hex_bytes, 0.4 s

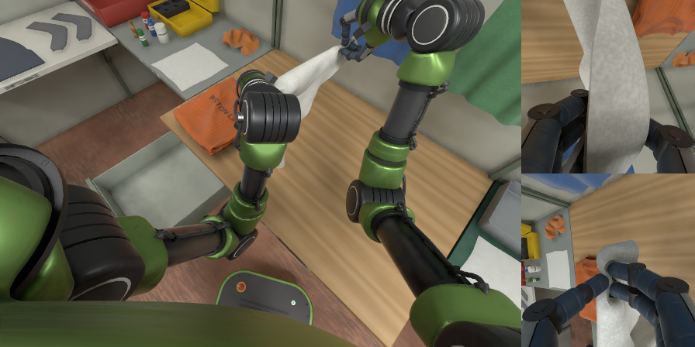R 209 330 546, -12 79 60, 57 55 -60, 0, tips 0 -8 142, 12 8 145, -12 8 145. L 36 390 432, 33 68 65, -71 -27 65, 0, tips 0 7 142, 12 -7 145, -12 -7 144. Base. Head 15 60. Camera 1557, 0 87 50, 100 0 0

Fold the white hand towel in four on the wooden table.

7F67DD80F800800800FFF8008008008008008008008008007F383C7F67EF81F7FCFFF800800800800800800800800800800800800800800
